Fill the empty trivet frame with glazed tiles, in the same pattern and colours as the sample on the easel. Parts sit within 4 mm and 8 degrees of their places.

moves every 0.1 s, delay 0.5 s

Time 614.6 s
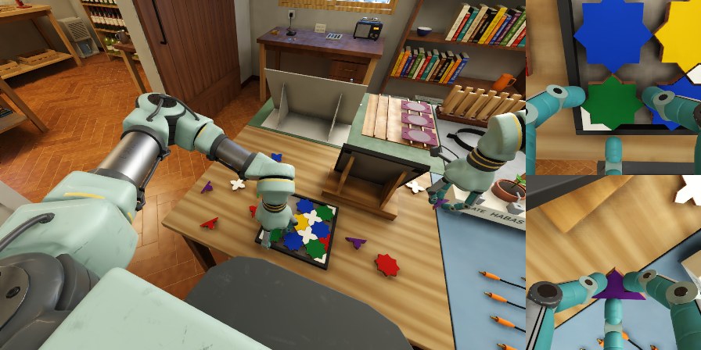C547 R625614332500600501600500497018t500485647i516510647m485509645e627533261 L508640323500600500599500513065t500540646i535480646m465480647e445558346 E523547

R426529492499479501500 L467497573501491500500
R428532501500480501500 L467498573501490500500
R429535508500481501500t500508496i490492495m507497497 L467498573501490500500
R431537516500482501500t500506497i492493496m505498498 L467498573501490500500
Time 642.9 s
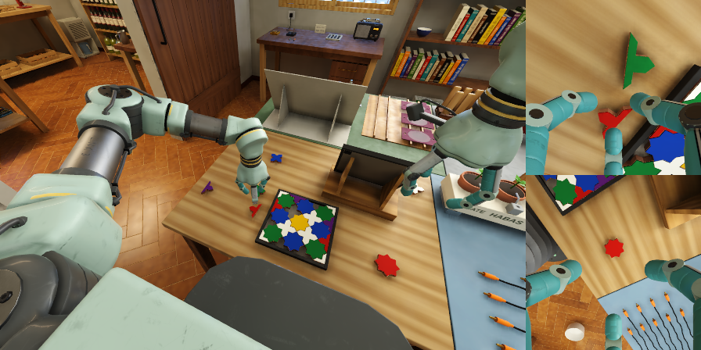C547 R579573311500600500599500514068t500458647i536521647m464521647e622508254 L487636358501600500579499561037t500527646i523487647m477487647e420553340 E523547

L465515511
L481512506
L491506502
hold
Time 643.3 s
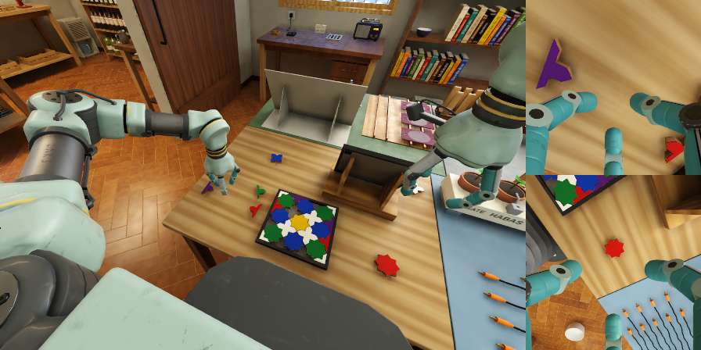C547 R579573311500600500599500514068t500458647i536521647m464521647e622508254 L463637367500600500579500562037t500526646i523487647m477487647e404553333 E523547

hold
hold
L501498499
hold
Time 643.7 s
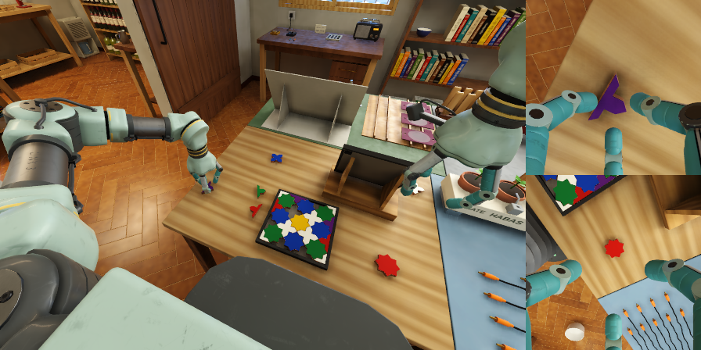C547 R579573311500600500599500514068t500458647i536521647m464521647e622508254 L451642371500600500579500562037t500526646i523487647m477487647e401555330 E523547

hold
L502498499500499500500
L502498499
Le505496504
hold
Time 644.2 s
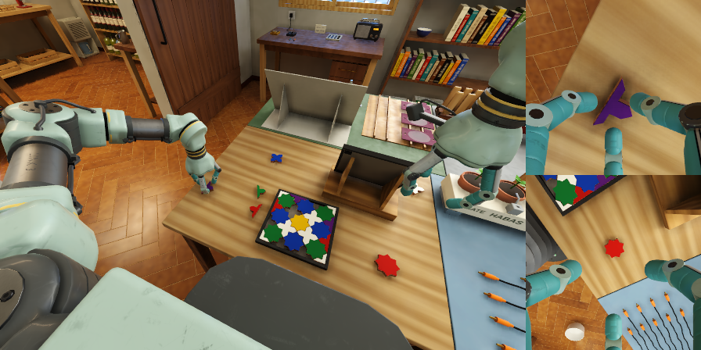C547 R579573311500600500599500514068t500458647i536521647m464521647e622508254 L451642371500600500579500562037t500526646i523487647m477487647e400555330 E523547

hold
hold
hold
L501504498t500496501i495503500m505502500
L501509498
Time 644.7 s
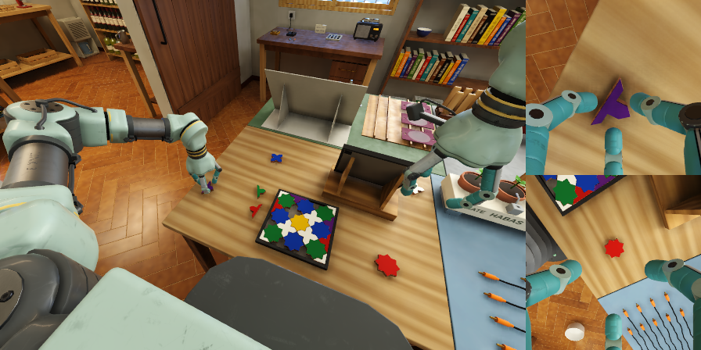C547 R579573311500600500599500514068t500458647i536521647m464521647e622508254 L451642371500600500578500562037t500526646i523487647m477487647e401554330 E523547

L501509498t500495500i495503500m505503500
L501505499t500494500i495503500m505503500
Lt500494500i495503500m504503500
Lt500495500i495503500m505503500
Lt500499499i498501499m501501499
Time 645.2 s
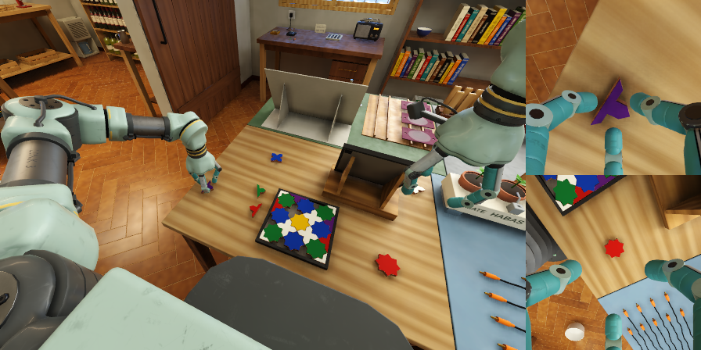C547 R579573311500600500599500514068t500458647i536521647m464521647e622508254 L451642371500600500578500562033t500525647i521488647m479488647e401554331 E523547

Lt500496498i494503497m505503497
Lt500493496i490505494m509505494
Lt500490496i488507494m512507494
hold
